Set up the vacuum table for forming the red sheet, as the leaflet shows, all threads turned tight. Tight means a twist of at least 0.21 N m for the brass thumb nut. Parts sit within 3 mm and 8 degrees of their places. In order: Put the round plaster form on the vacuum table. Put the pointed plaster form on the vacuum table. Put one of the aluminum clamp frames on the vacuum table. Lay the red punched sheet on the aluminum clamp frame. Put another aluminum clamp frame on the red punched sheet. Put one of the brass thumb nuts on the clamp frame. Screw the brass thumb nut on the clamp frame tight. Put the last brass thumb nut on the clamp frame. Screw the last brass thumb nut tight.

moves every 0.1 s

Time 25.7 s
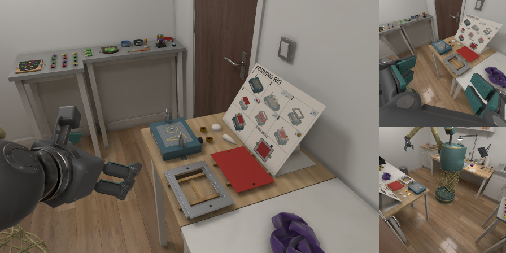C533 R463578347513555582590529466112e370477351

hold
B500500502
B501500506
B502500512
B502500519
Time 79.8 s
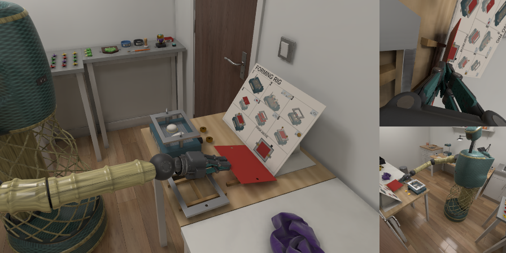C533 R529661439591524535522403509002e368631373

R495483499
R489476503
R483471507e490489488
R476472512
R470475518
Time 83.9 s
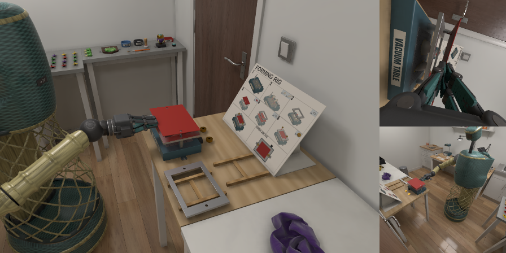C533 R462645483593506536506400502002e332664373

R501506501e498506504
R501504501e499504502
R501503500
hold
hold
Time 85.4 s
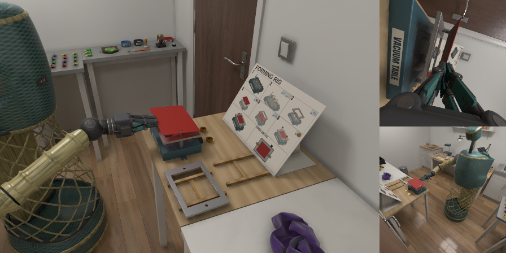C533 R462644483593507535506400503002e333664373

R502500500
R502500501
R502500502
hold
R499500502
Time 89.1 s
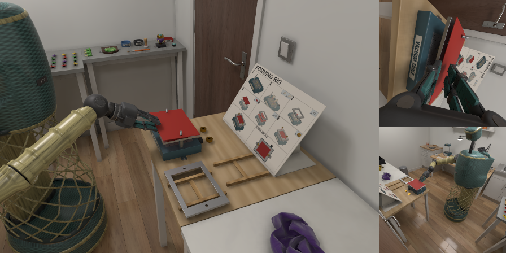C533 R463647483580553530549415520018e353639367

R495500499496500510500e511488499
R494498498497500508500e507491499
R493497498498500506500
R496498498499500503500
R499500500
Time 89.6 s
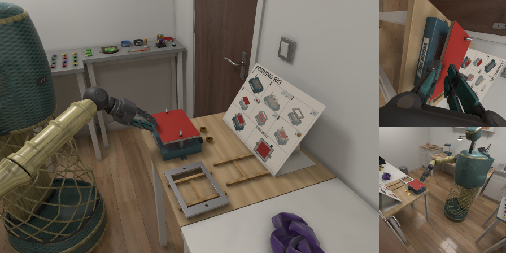C533 R460646482573562528558422523018e356634366

hold
hold
hold
hold
R501492498
R504484495
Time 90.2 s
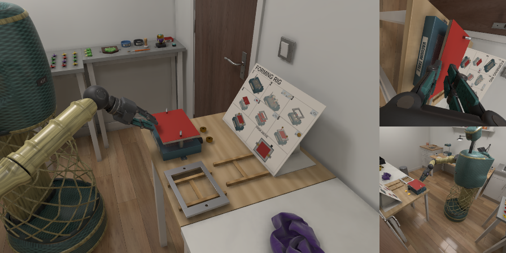C533 R461644481573562528558422523018e356633366

R510484485503503501500e497491495
R517489473507506503500e490494493
R522493463511508504500e485496492
R526496458514511505503e484497491
R527500457517514506500e486500494
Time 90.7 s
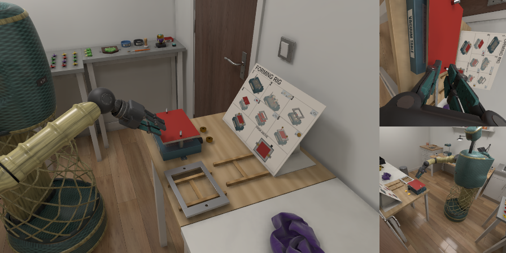C533 R472639463573562528565424498021e351630362

R527501457519516507508e487502495
R526503457520517508500e490500496
R526505457521517508507e492491494
R527505457521518508500e495491495
R527506457522518508506e496496497
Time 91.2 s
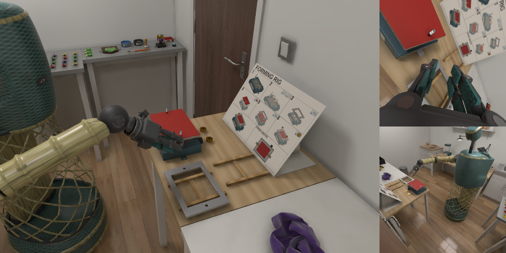C533 R487642439572562530567446450037e346627359

R526507458522518508500e499492497
R526508458521518508505e501493498
R526509457520517508500e504501502
R526511458518516508500e505506504
R526513459517514507500e509507506
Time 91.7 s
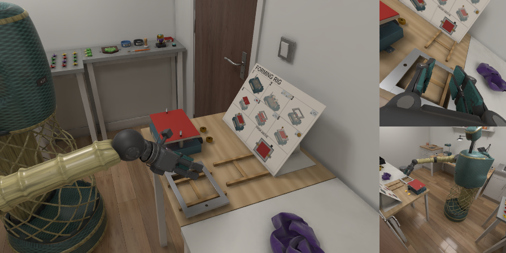C533 R502647415572562531551483416045e348627360

R525514461515512506500
R522516464511510504500e509497503
R518516470507507503500e509494502
R512515481503504501500
R507514490
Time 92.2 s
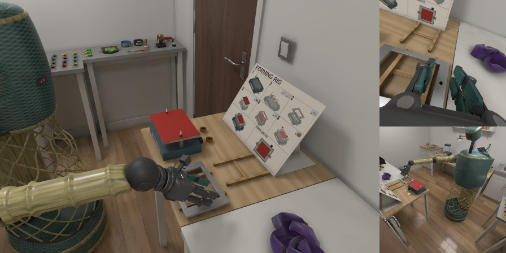C533 R512656399572562532540500408045e352627362

R503507496
hold
hold
hold
hold
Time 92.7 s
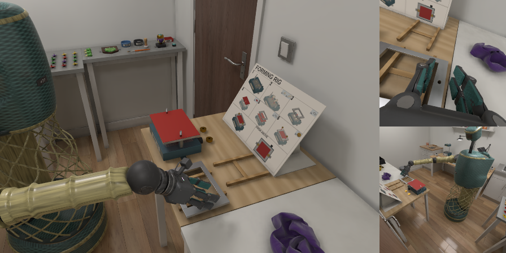C533 R512657399572562531540499408045e353628362

R502507501
R504513501
R503513501
R501510501
hold
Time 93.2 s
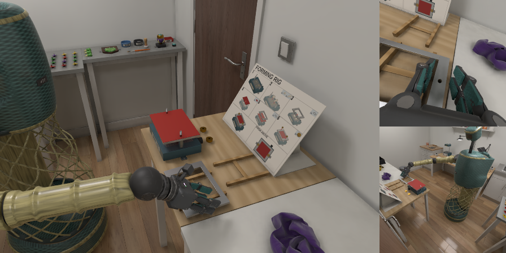C533 R513663399572562531540499408045e354630363

R500501501
hold
R500500501500500500496
hold
R500499501
hold
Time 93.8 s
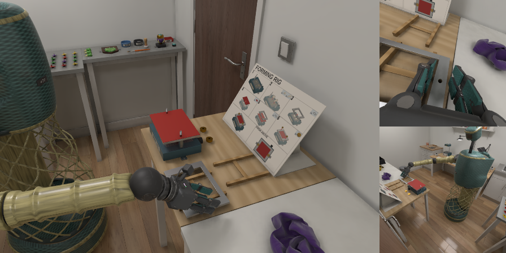C533 R513663399572562531540499408041e354630363

R500499501500500500460
hold
hold
hold
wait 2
R500491501
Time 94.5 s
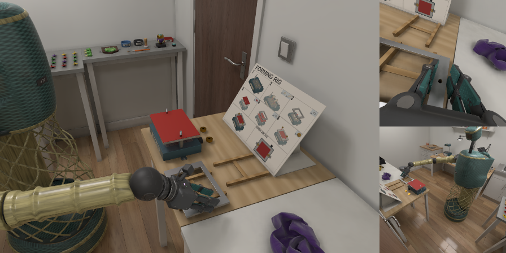C533 R513663399572562531540500408029e354630363

R500481501
R499470502
R498464504e502489497
R496459510e502488497
R494459518501500501500e502487497
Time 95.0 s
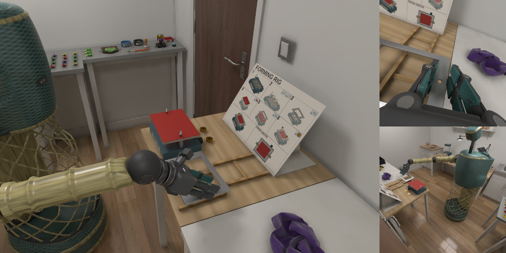C533 R513647401572562531540499408029e354624362

R493461525501501501500e503487498
R491466531e504489499
R489471536501500501500e503491499
R488476539502500502500e504493500
R487480541e507495502
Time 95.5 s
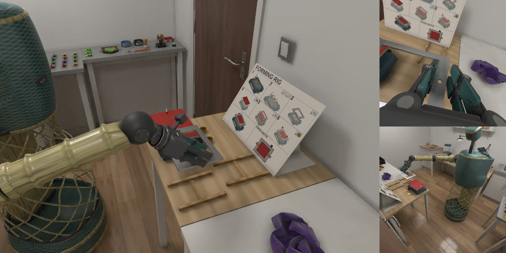C533 R507630418572563530538500408029e356618361

R487484541e508496503
R487487542501500502500e509497504
R487489543e511497505
R487492545e511501506
R486495544502500501500e511504507
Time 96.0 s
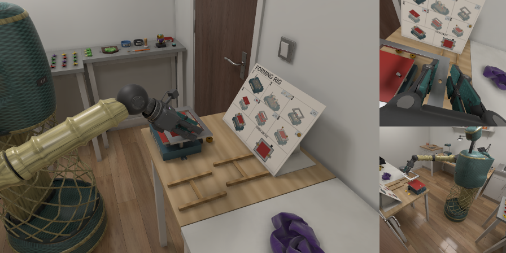C533 R500624441571564530538501407029e361617363

R486498544502500502500e513503508
R486502544e514504509
R487507544502499502500e514507510
R488512540e512510510
R490517533
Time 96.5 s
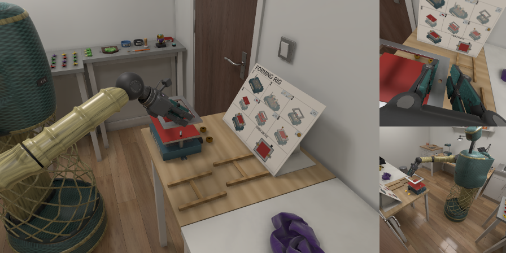C533 R493627465569565531538504407029e368620369

R492519524
R495518514
R498514506
R499507502
R499502501
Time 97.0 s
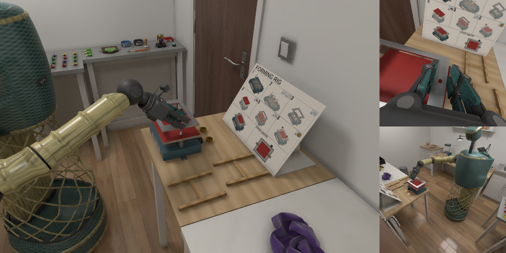C533 R491635472569565531538504408029e370625371

R499499500501501501500
hold
hold
hold
R500500498501500499500
R501501496501500498500
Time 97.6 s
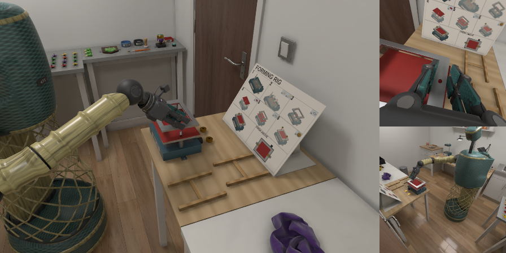C533 R491636471569565531537504407029e369625371

R501501495501501497500
R501501495500501497500
R500501497
R500502498501500499500
R500503499
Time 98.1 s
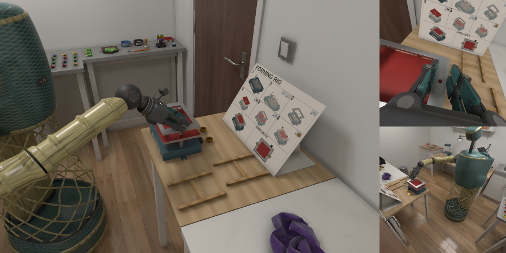C533 R491637469572562530537502407029e367626369

R500504500e498506501
R499505501
R499505501
R500504501
R500504501
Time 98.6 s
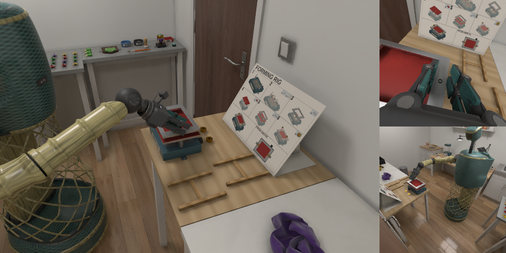C533 R491640469573562530536502407029e366628370

R500504501
R499504500
R499505500
R499505500
R500505501
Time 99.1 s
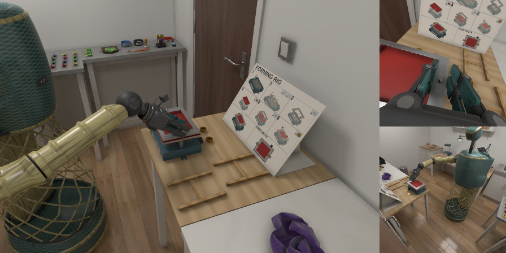C533 R491643469573562530537502407029e365629370

R500504501
R499502501
R499501500
hold
R500499500
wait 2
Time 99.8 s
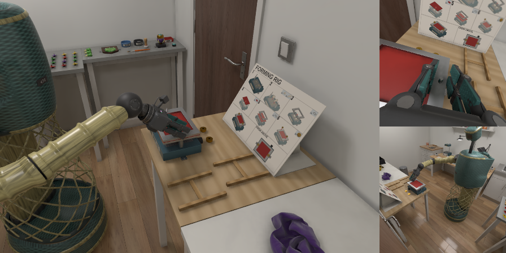C533 R491644469573562530536502407029e365629370

hold
hold
hold
R500500501499500500514
hold
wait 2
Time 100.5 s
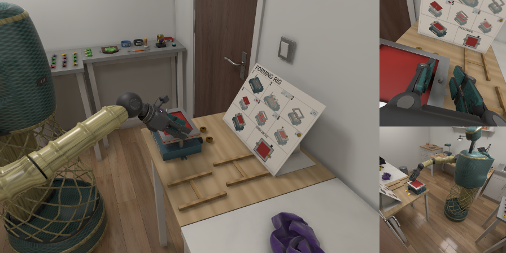C533 R491644469573562530537502407044e365629370

hold
hold
R500491502
R502483505499500500500
R508478514494496502500
R514477524487491505500
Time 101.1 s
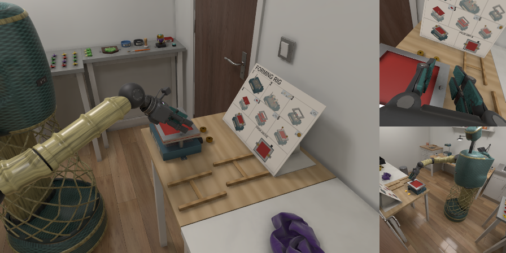C533 R494637473570565529541497409044e370625371

R519478533481486507500e550469528
R521482537478482509503e555467537
R521487537477480511503e554463541
R520493536478478512500e551463545
R519503534480477512500e544472546
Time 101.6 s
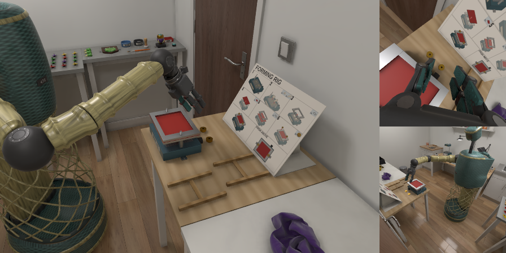C533 R505631492546586520573475437047e398607392

R518509532481476512500e541478550
R516518529482475513500e536483550
R514526526485475514503e531489549
R511534521487474515500e526499548
R508540516488474515500e522506547
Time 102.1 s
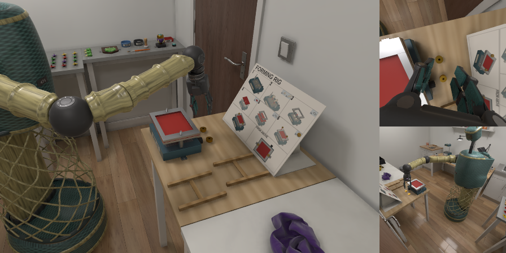C533 R513645507514599507598487487050e417599419

R506542510491478512500
R503542506494483510500
R501532502497490506500
R500523501498495502500
R500512500
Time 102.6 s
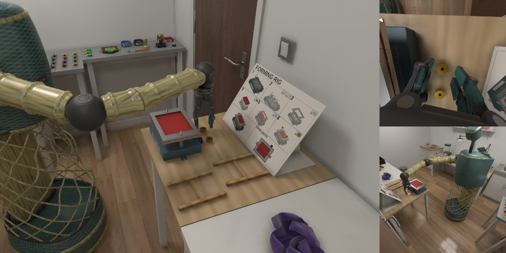C533 R514663509500600500599500510050e422605433

hold
hold
hold
R499506501
R499513501
R499514501
